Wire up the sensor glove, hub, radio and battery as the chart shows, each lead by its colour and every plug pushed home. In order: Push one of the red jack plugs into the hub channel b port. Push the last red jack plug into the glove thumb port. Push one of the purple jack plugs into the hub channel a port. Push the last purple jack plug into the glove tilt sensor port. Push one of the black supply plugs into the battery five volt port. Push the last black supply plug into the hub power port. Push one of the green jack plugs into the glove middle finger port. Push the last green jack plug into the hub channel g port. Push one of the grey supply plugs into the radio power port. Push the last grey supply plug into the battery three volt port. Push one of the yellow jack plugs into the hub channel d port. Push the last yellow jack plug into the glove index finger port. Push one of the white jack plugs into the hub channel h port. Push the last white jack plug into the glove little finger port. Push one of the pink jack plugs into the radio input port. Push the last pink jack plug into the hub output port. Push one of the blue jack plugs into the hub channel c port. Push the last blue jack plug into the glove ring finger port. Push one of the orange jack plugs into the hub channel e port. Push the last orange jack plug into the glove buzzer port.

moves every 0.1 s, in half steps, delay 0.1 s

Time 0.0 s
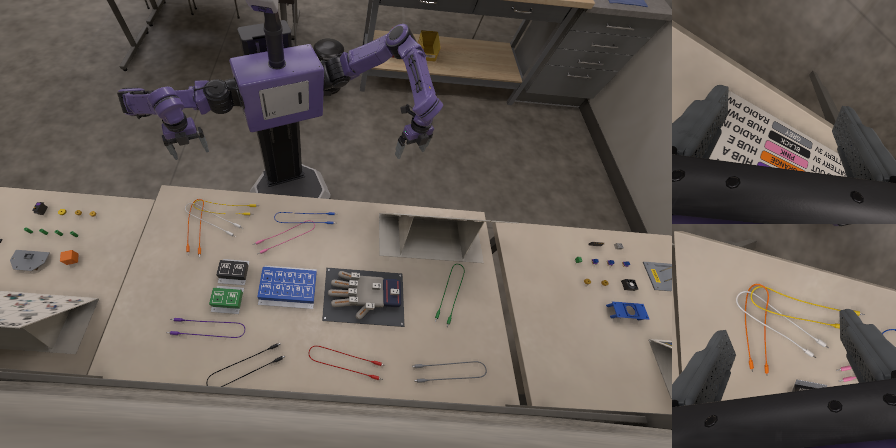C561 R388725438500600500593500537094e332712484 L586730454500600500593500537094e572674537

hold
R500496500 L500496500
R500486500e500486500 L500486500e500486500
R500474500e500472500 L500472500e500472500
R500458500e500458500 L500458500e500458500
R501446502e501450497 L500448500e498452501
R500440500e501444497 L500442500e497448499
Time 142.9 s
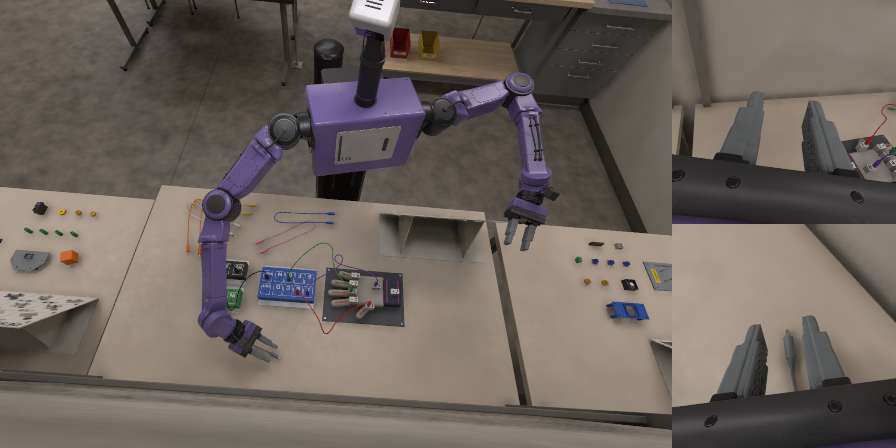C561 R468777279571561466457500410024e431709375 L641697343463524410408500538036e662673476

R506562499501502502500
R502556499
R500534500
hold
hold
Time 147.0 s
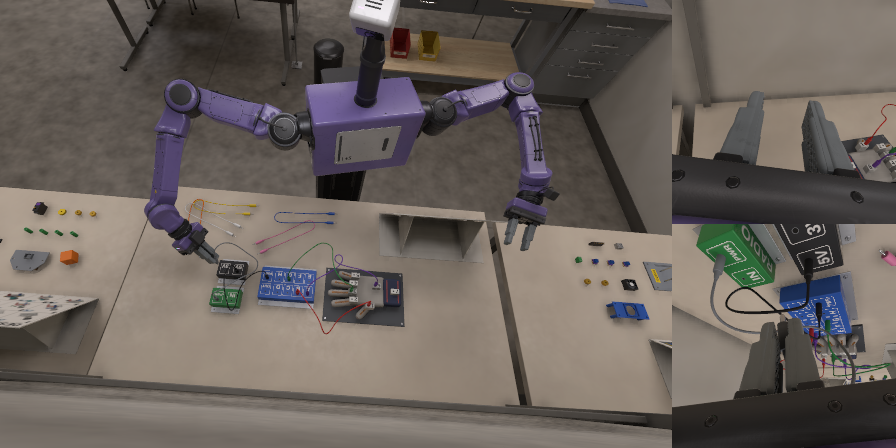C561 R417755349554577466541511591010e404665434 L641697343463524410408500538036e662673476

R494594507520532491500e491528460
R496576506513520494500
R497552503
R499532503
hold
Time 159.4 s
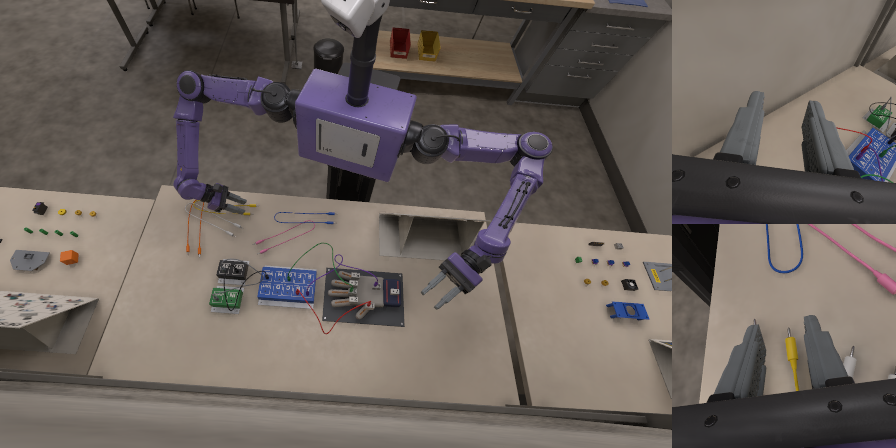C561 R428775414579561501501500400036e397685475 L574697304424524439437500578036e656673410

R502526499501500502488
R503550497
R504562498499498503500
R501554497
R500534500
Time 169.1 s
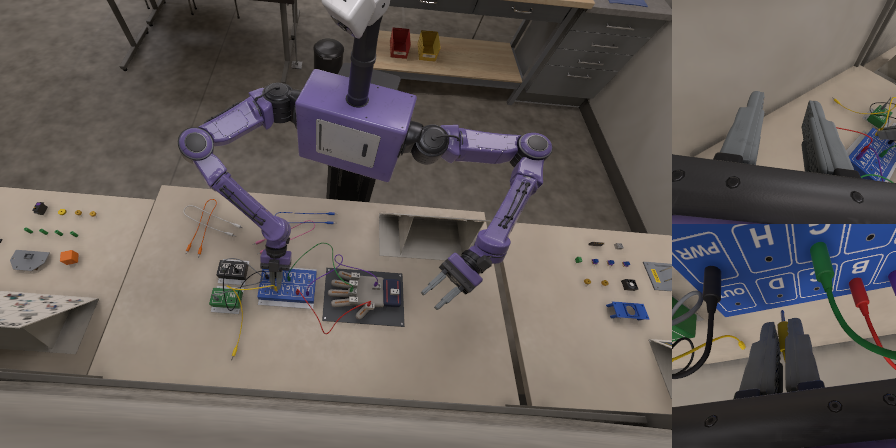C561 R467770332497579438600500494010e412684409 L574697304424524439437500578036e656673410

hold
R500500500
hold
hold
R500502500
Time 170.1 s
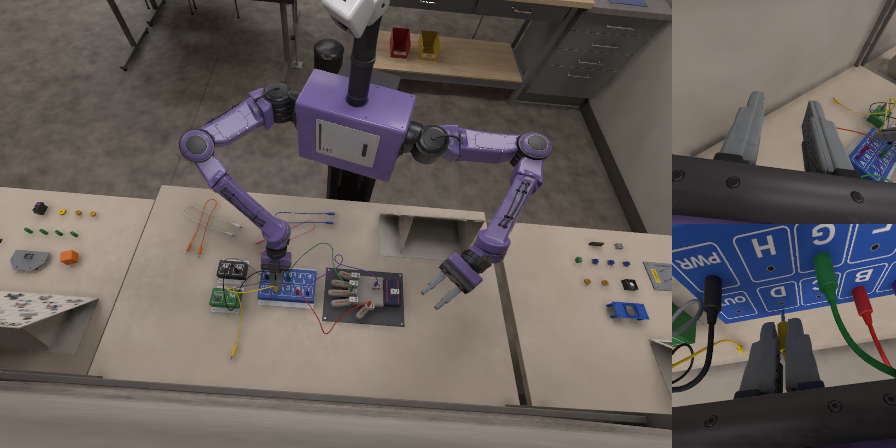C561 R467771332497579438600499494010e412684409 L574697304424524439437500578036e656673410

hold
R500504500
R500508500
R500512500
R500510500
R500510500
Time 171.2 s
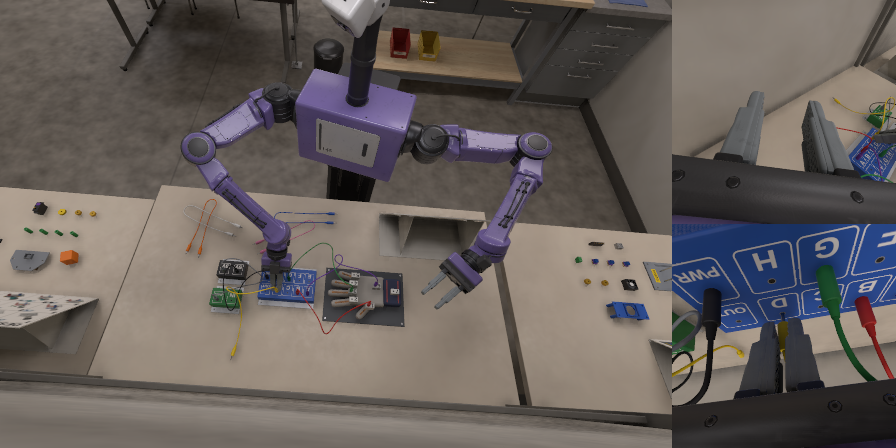C561 R467774332497579438600500494010e412686409 L574697304424524439437500578036e656673410

R500520500
R500526500
R500526500
R500524500
hold
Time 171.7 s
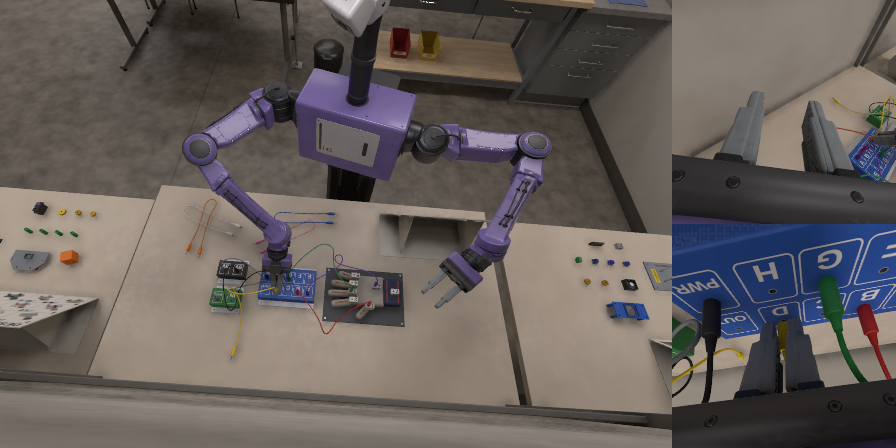C561 R467777332497578437600500494010e413688408 L574697304424524439437500578036e656673410

hold
hold
R498506501
R498498501
hold
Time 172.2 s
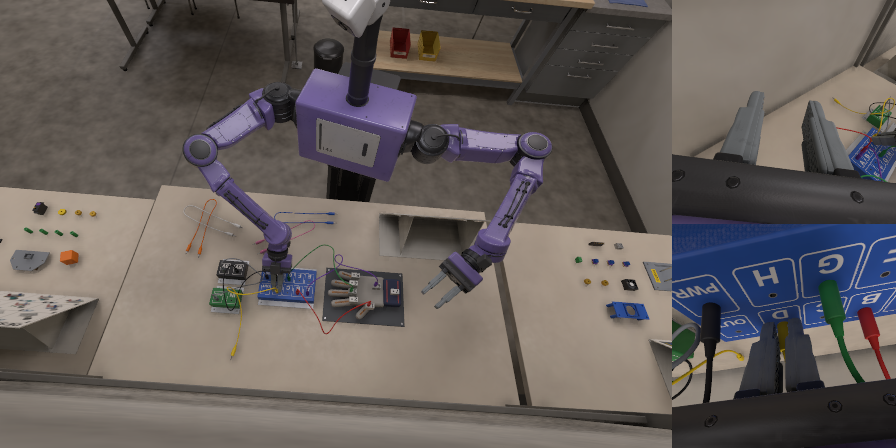C561 R467777332497578438600500494010e413687408 L574697304424524439437500578036e656673410

hold
hold
hold
hold
hold
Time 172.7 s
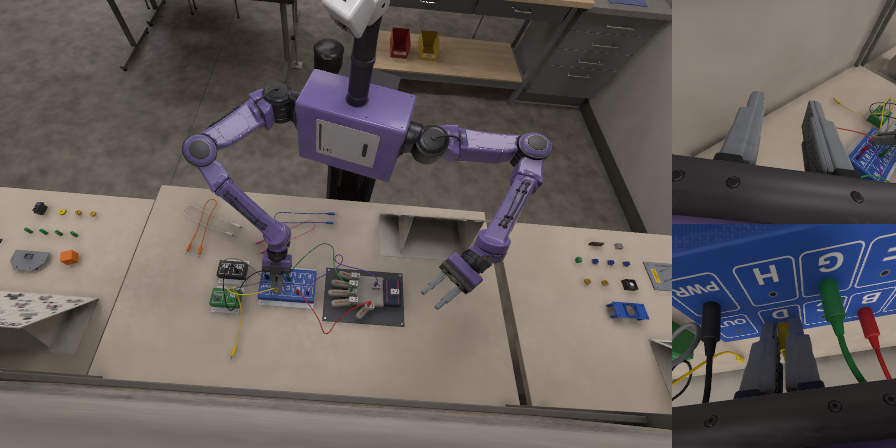C561 R467777332497579438600499495010e413687408 L574697304424524439437500578036e656673410

R500500500500500500510
R500500500500500500509
hold
hold
R500500500
R500492504
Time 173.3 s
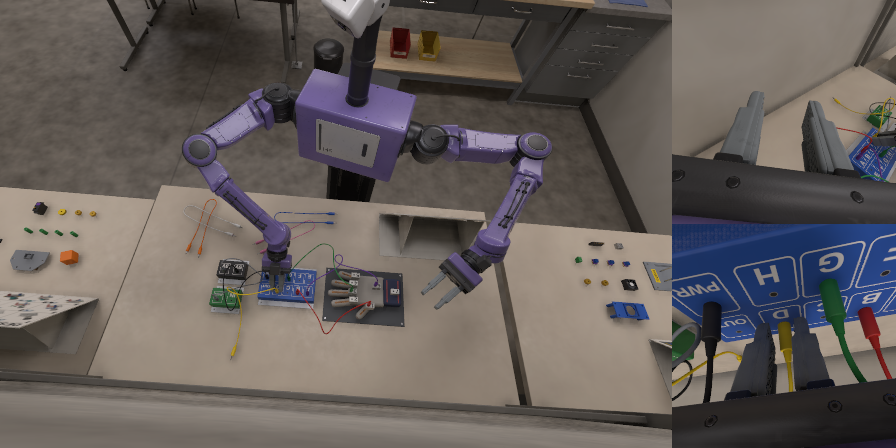C561 R467777332497579438600499494019e413687408 L574697304424524439437500578036e656673410

R499482513
R501464526
R503448536500502500500e479470522
R501428541499506498500e473464532
R501414541499510494503e472460539
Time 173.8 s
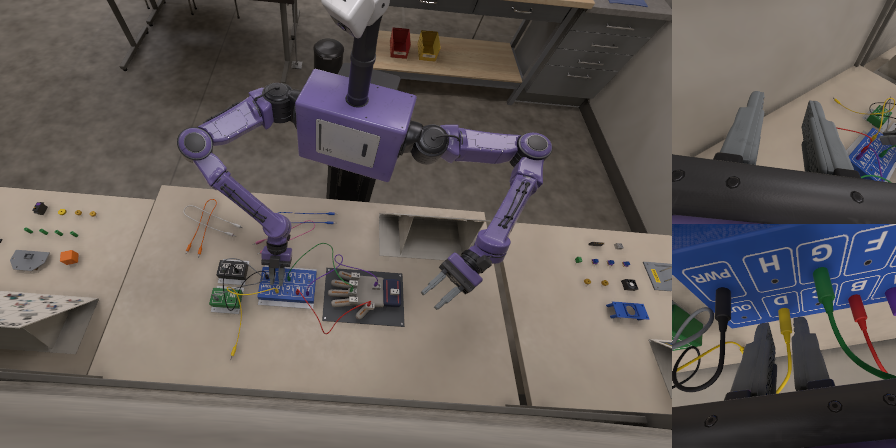C561 R467767338497578438600499493019e409682412 L574697304424524439437500578036e656673410

R499398531498520486500e470458544
R496384520496534476505e472458545
R494370505495548465500e478462543
R492362493494558457504e483466536
R491354484491564451500e486468533
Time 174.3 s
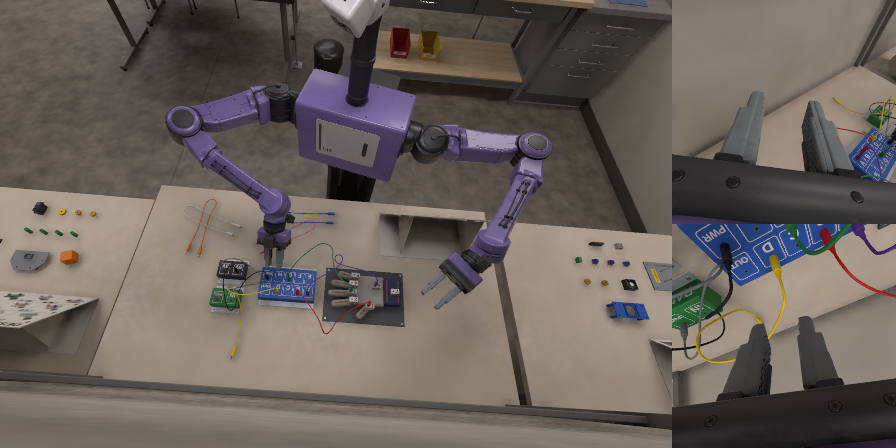C561 R466737341495577436589474462031e403673422 L574697304424524439437500578036e656673410

R487354477490568448504e493470523
R483364468489568446500e498474514
R475380454489568446500e502482504
R464410431487566447500
R452442408486566445500
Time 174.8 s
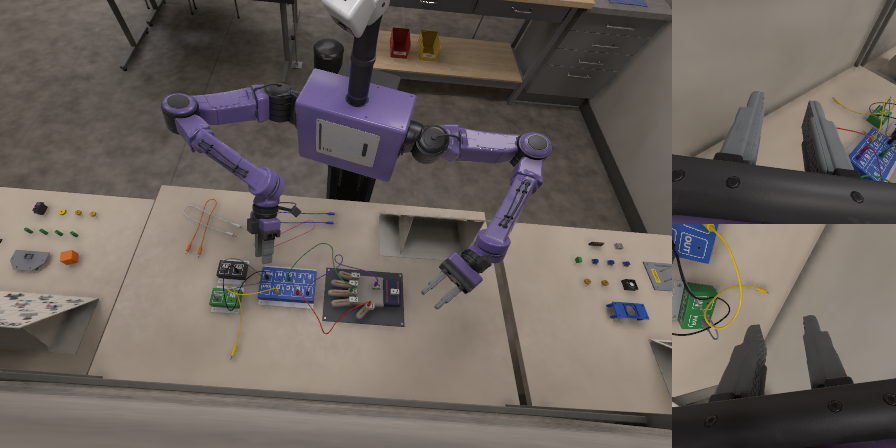C561 R461710331492574433539440430035e403668425 L574697304424524439437500578036e656673410

R441474388486566445500
R434496378485566443500
R435520380483564444500
R440540391483564444500e523558454
R450570409483562442500
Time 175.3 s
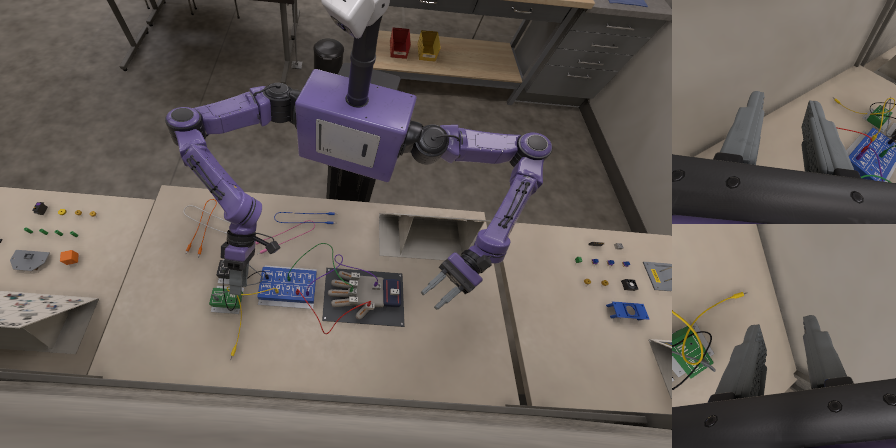C561 R447712305489571430471431434035e408675415 L574697304425524439437500578036e656673410

R459596424483562442500
R466622439481562443500
R471636450481562443500
R475642454480560441500e534604487
R476644456479560439500
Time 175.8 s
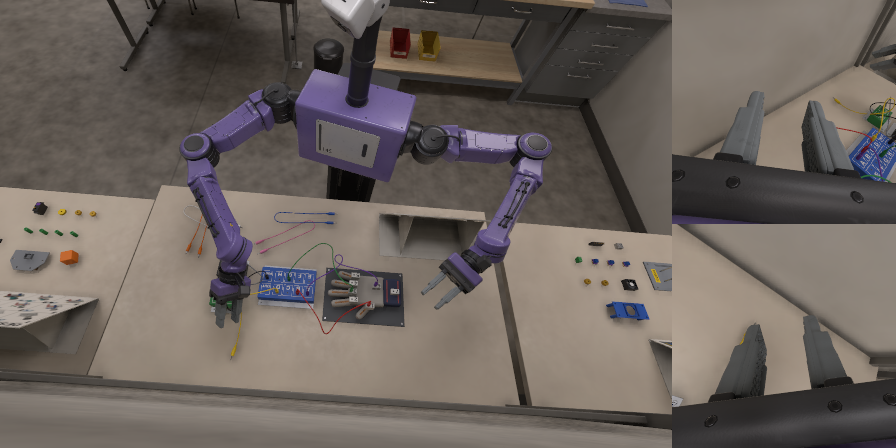C561 R440737292487567427421448467035e414694409 L574697304425524439437500578036e656673410

R476644456479558439500
R477642458478558442500
R482632464480552446500
R487618475482546451500
R492588486486534465500
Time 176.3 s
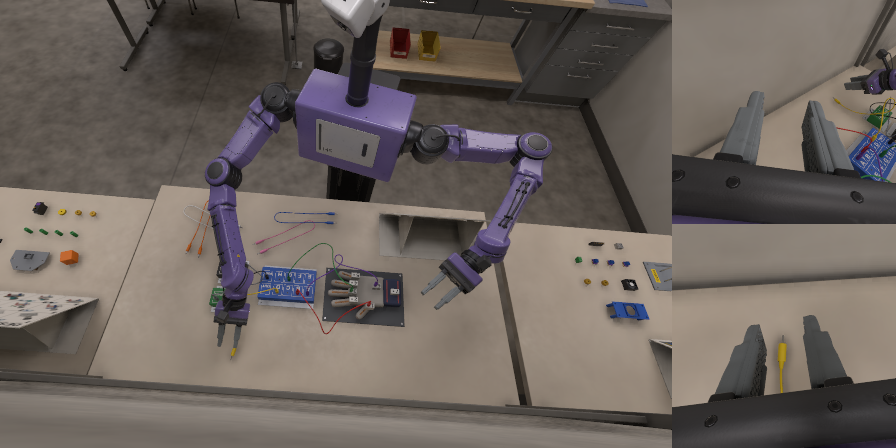C561 R435769282484563424401493515035e428714405 L574697304425524439437500578036e656673410

R497560493490522478500
R498530496493510490500
hold
R500502500
R501500502500500500500
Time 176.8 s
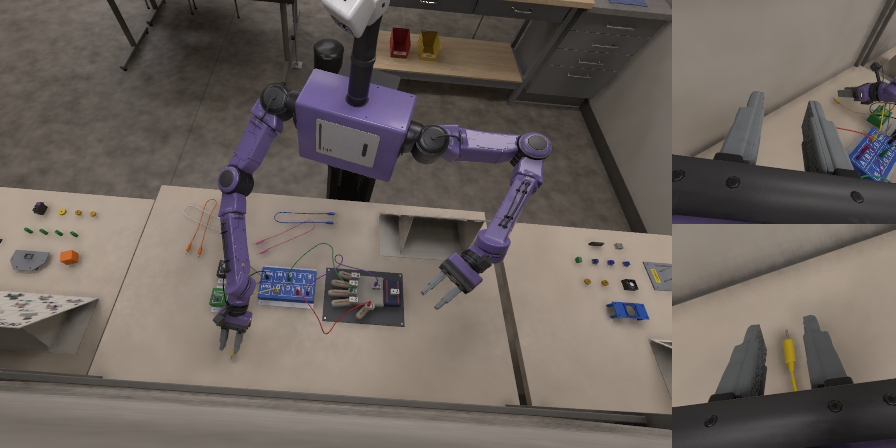C561 R434775282483561423402501522035e433718404 L574697304424524439437500578036e656673410

hold
R500500500
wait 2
R502526499501500502489
R503552497
R504566498
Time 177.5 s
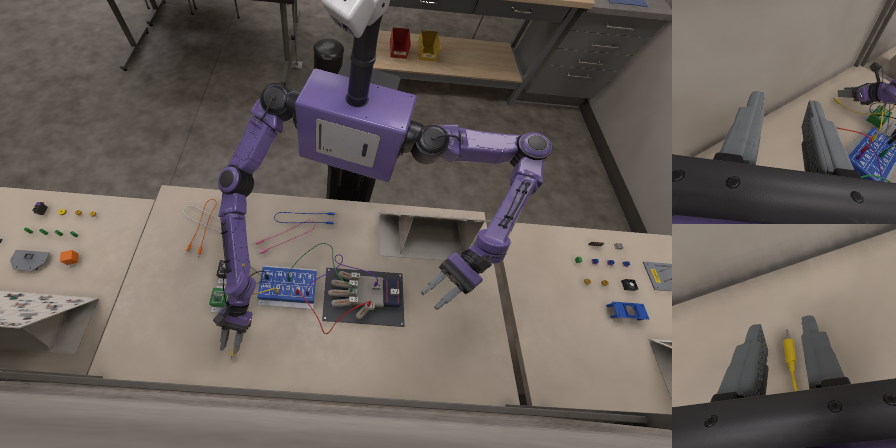C561 R434778282482562423403500522024e436719403 L574697304424524439437500578036e656673410

R502554499
R501532502
hold
R498502501
hold
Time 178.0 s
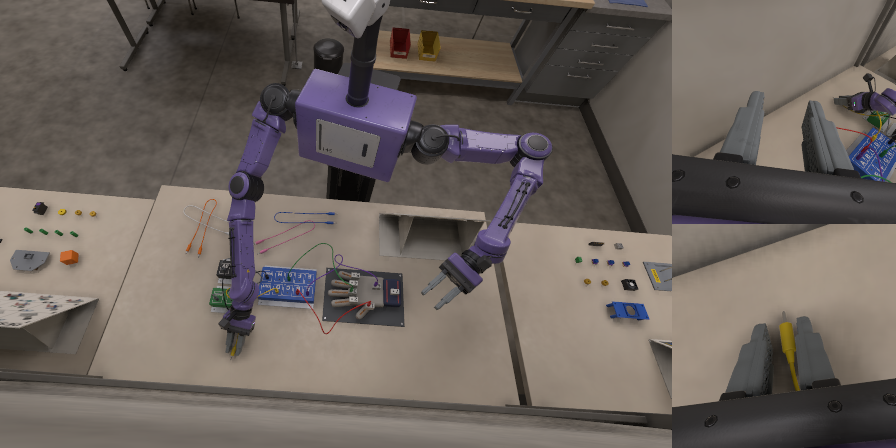C561 R435786281482561423402500522024e442720401 L574697304424524439437500578036e656673410

hold
R500502500500500500476
hold
hold
hold
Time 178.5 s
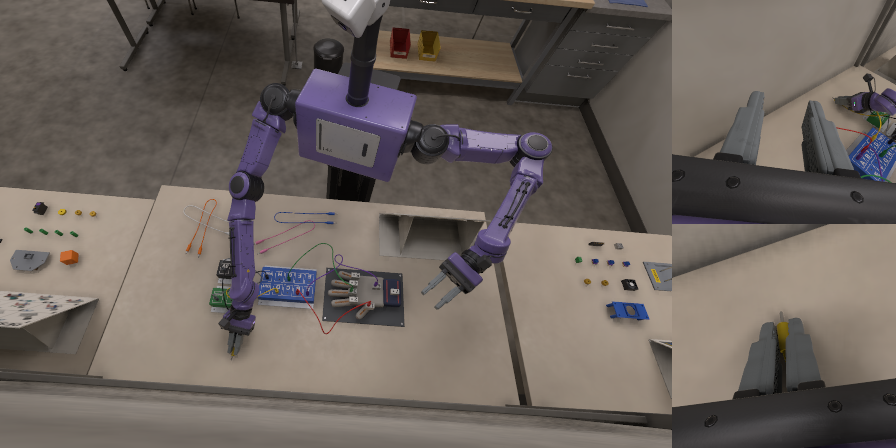C561 R435786281482561423402500522010e442720401 L574697304424524439437500578036e656673410

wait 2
R498492501
R500480500502500499500
R504456500503500497500
R515434504505502491500e456488515
R529412511509504481500e448480517
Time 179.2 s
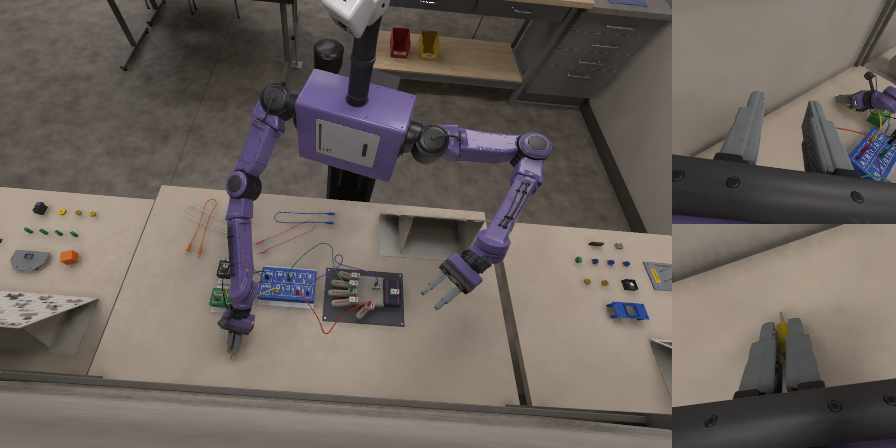C561 R436780282483563424403502523010e437719403 L574697304424524439437500578036e656673410

R543398518513506470500e447472515
R557388525519508459500
R568384529522512453500
R578386531526514451500
R583392533528514450500
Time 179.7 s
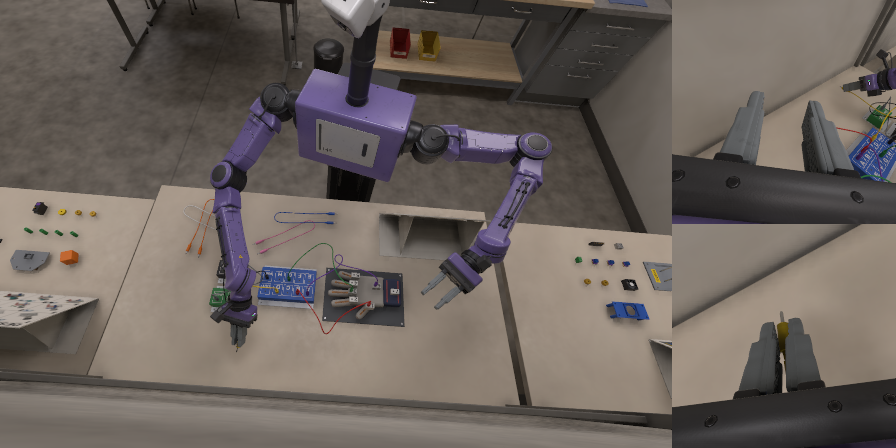C561 R447758286497574433408524531010e426711404 L574697304424524439437500578036e656673410

R592406538531516451500
R599422543533518452500
R612446548535518456500
R622466552537518457500e532494474
R633484556538520459500e540508477
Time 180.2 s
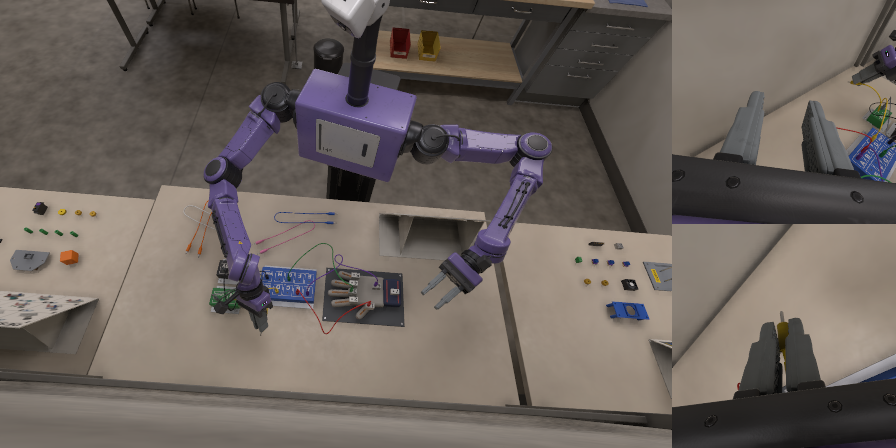C561 R471740297520586453429546553010e428704400 L574697304424524439437500578036e656673410

R638494558539520460500
R639500560543522463500
R639500560543520465500
R639498560545520469500
R637500561546520470500
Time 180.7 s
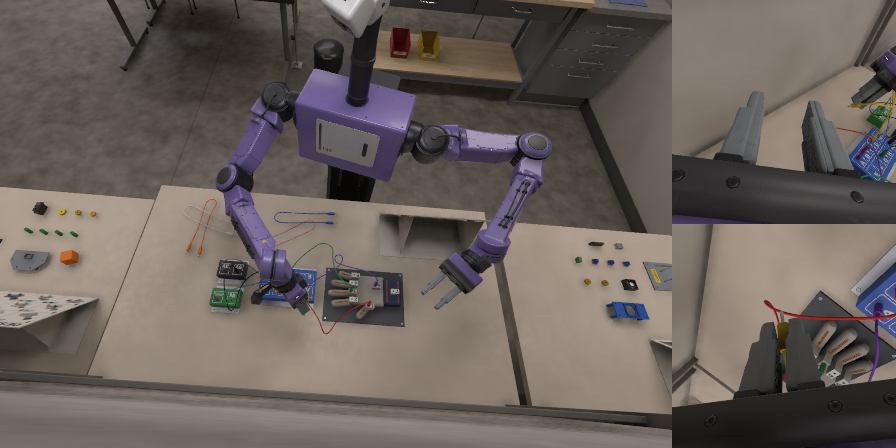C561 R503739311540589477453541578010e440707394 L574697304424524439437500578036e656673410

R629508558547522472500
R616522553548520474500
R592546544547520477500
R570568534546518479500
R546586523539514485500
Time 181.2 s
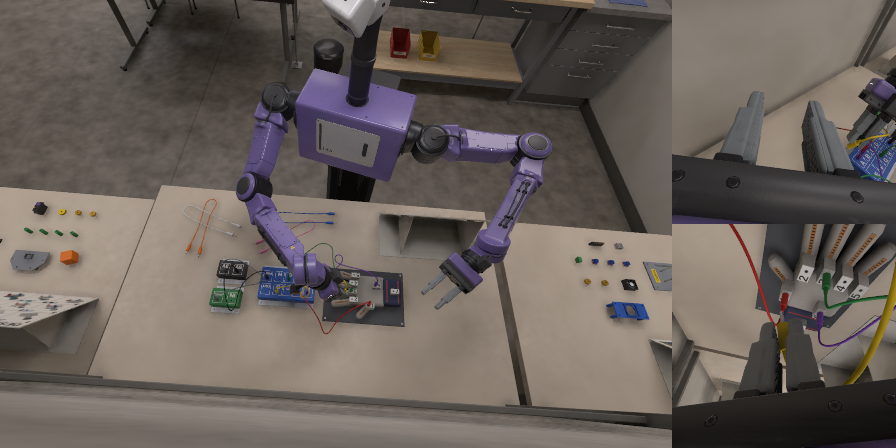C561 R526744321554584500472518594010e455712392 L574697304424524439437500578036e656673410

R527592516532510488500
R513586509521508493500
R507572506512506497500
R503550501
R500532500
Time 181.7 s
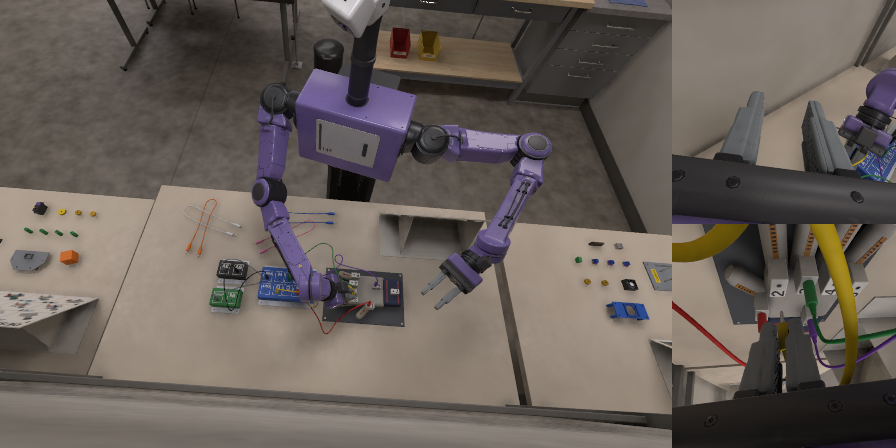C561 R532764324561579513479500598010e463716393 L574697304424524439437500578036e656673410

R498514501500500500500
R498506501
hold
hold
hold
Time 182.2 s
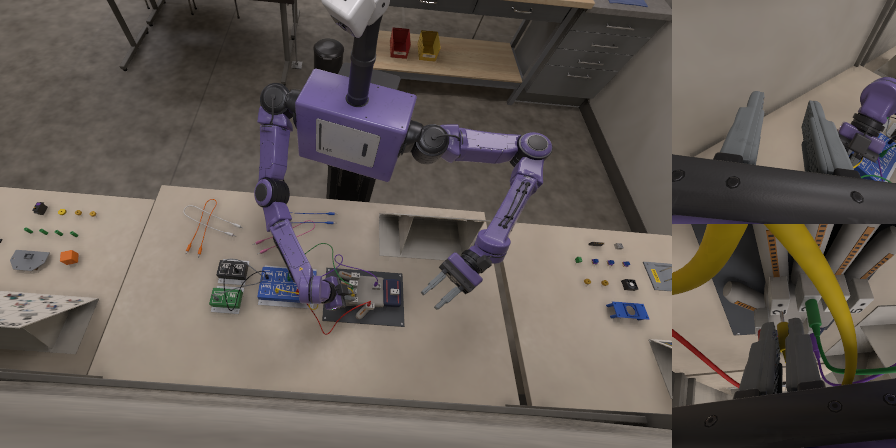C561 R532766324561579513479500598010e464717393 L574697304424524439437500578036e656673410

R502502499
R502506499
R502508499
R500510500
R500510500
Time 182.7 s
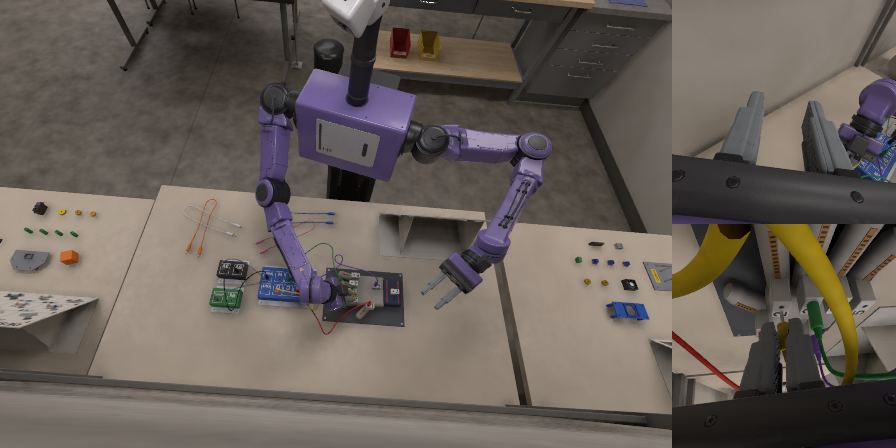C561 R532768324561579513479500598010e465717393 L574697304424524439437500578036e656673410

R498510501
R500506500
hold
R500502500
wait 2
R500510500
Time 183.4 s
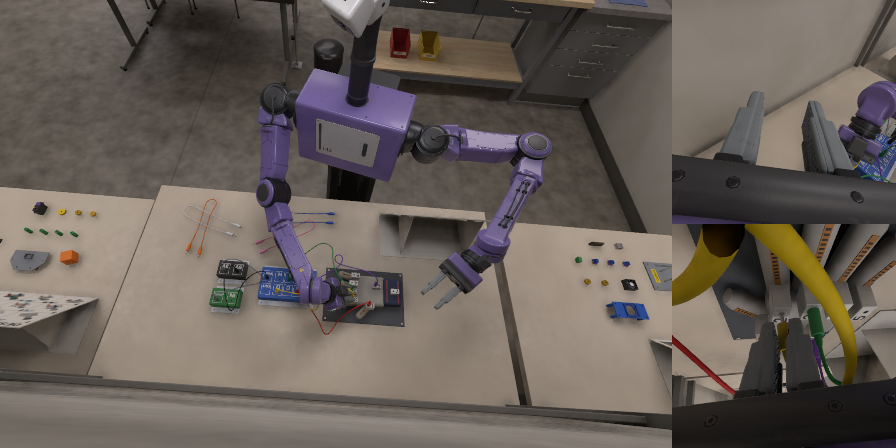C561 R532769324560579513479500598010e465717394 L574697304424524439437500578036e656673410

R500520500
R500526500
R502526499
R500522500
hold
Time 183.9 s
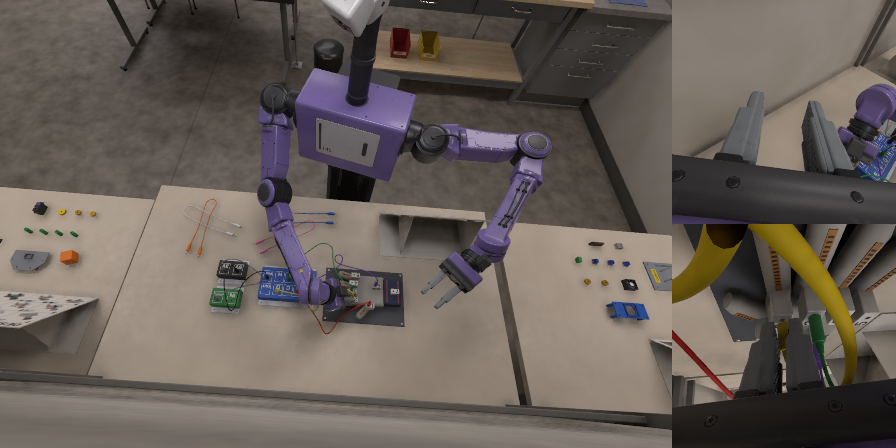C561 R532771324561578513479501598010e466717394 L574696304424524439437500578036e656673410

R500516500
hold
hold
R500504500
R500496500
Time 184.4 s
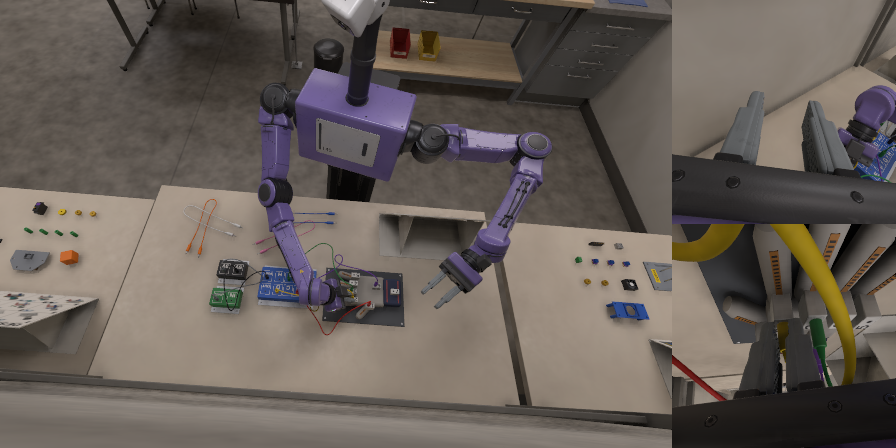C561 R532772324561578513479500598010e466717394 L574697304424524439437500578036e656673410

hold
hold
hold
hold
R500498500499500498510
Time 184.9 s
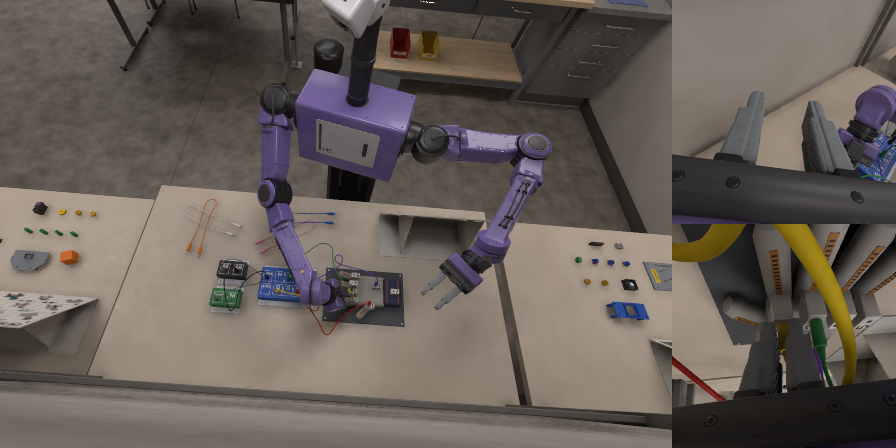C561 R532772324560579513479500598010e466717394 L574697304424524439437500578036e656673410

R500498500499500498508
hold
hold
R498500501
R493494499
